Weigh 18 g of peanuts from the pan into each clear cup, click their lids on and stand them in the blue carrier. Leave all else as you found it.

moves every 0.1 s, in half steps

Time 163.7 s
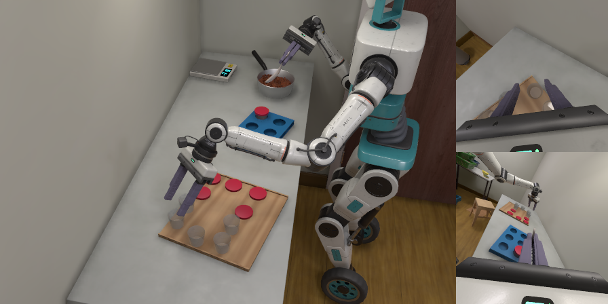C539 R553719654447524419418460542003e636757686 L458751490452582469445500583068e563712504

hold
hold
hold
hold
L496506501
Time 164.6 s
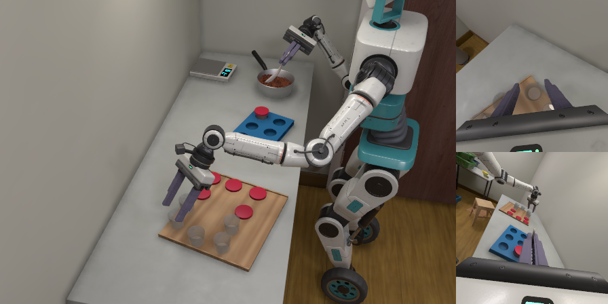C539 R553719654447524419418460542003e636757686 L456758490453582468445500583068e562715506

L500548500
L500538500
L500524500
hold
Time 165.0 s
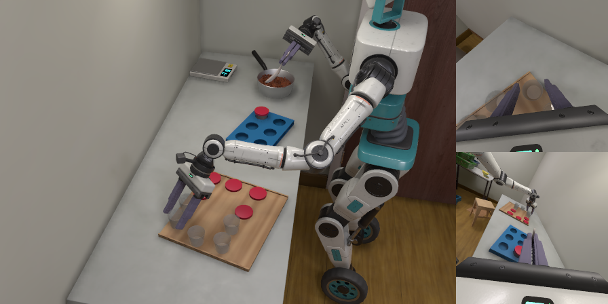C539 R553719654447524419418460542003e636757686 L456766490453582468445500583068e563717507

hold
L500500500501500502481
hold
hold
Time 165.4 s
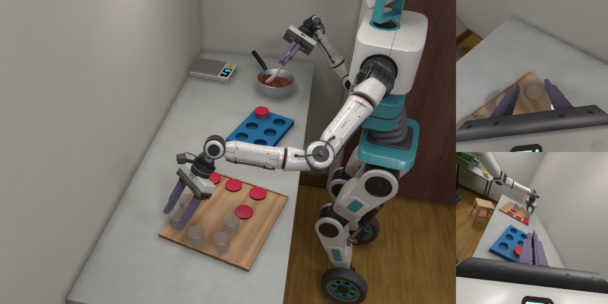C539 R553719654447524419418460542003e636757686 L456766490452582468445500583068e563717507

hold
hold
hold
hold
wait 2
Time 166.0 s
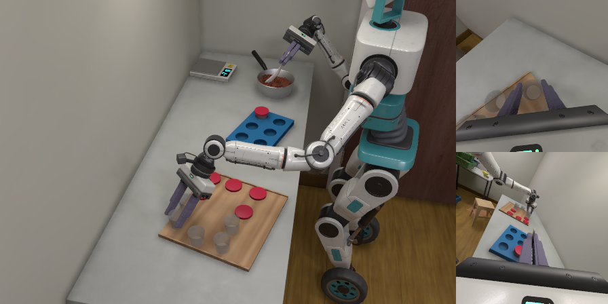C539 R553719654447524419418460542003e636757686 L456766490452582468445500583051e563717507

hold
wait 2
L501486502
L501470502
L503446503e496488495
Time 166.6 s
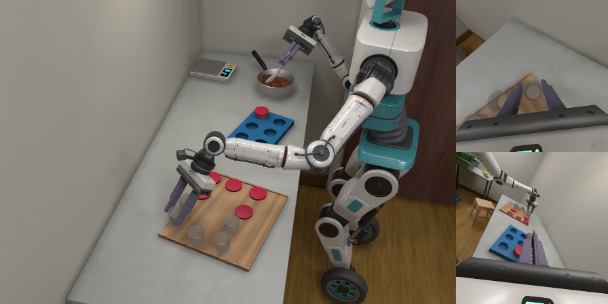C539 R553719654447524419418460542003e636757686 L456762490452582468445500583051e563716506

L512430511500502500500e501484489
L535436534499504498500
L556456555499504498500
L566478562500504500500
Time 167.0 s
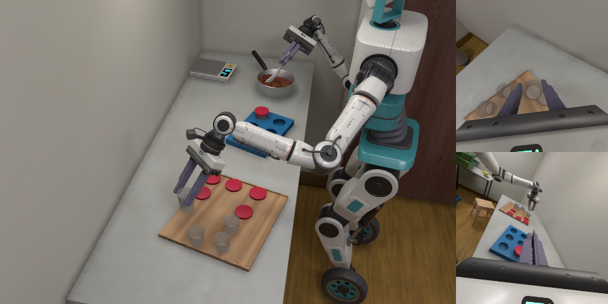C539 R553719654447524419418460542003e636756686 L465749499451582469447500585051e567713501

L564494561500506500500
L549502546
L529504529
L513502515
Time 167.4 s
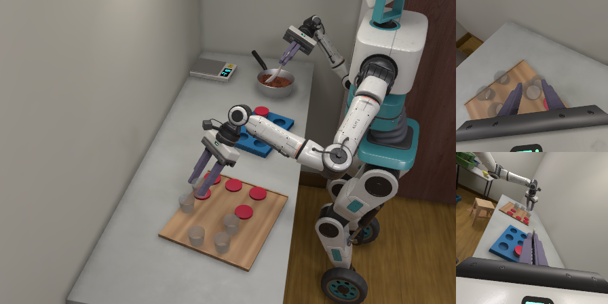C539 R553719654447524419418460542003e636756686 L474749507450581470449500586051e573713496

L506502505
hold
hold
B500500499
B500500494
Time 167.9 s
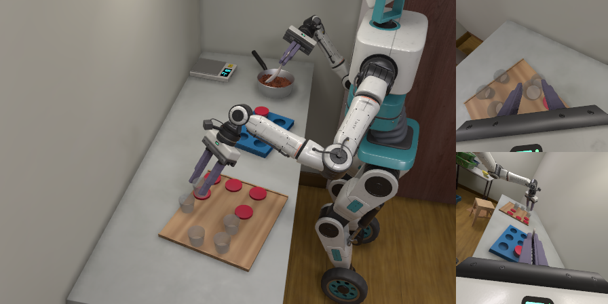C539 R553719654447524419418460542003e637756686 L474749507451582470449500586051e574713496

B500500484
B500500473
R501500502 L499500502500502500500 B500500462
B500500452
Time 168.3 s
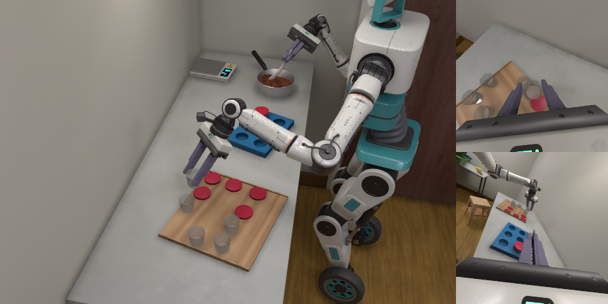C539 R556719660442524422421460547003e643756686 L469749518449582474454500589051e565713502

R501500502 L499500502 B500500443
B500500436
R501500502 L501500502 B500500430
L501498502 B500500426
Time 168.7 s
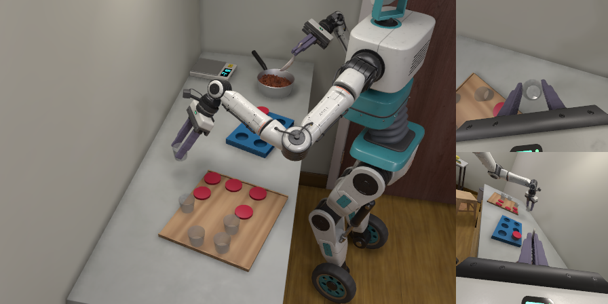C539 R569719678427524436433460562003e658756686 L453749558445582485474500597051e546713520

B500500424
B500500423
B500500424
B500500426
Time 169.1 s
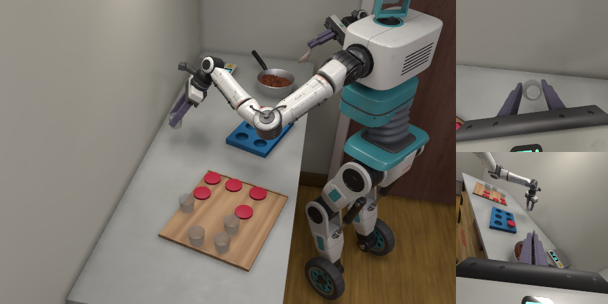C539 R587719695414524455449460576003e675756681 L447749604443582498498500600051e528713546

B500500431
B500500437
B500500445
R499500498 B500500454
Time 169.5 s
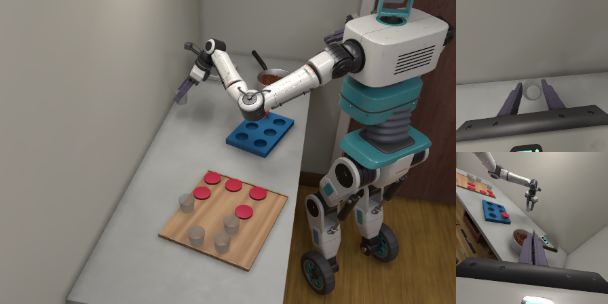C539 R605719704407524473465460585003e689756674 L450749644443582510517500598051e518713571

L499500498 B500500463
B500500474
L499500498 B500500485
R498500499 L499500496
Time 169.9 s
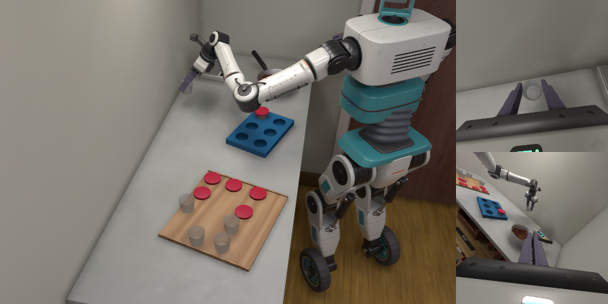C539 R614719707405524481473460588003e695756670 L454749660444582515526500597051e516713581

hold
hold
hold
hold
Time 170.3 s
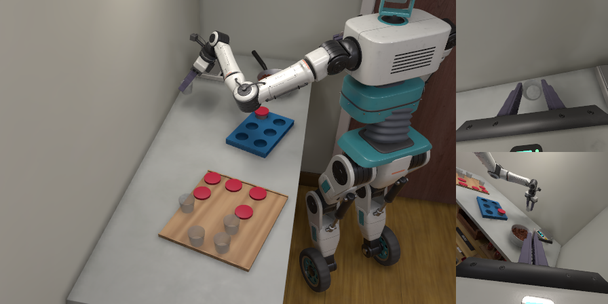C539 R613719707405524481472460588003e694756670 L454749660444582515526500597051e516712581

L506500513500504500500
L510500528500508500500
L522502554500514500500
L531502576500520500500
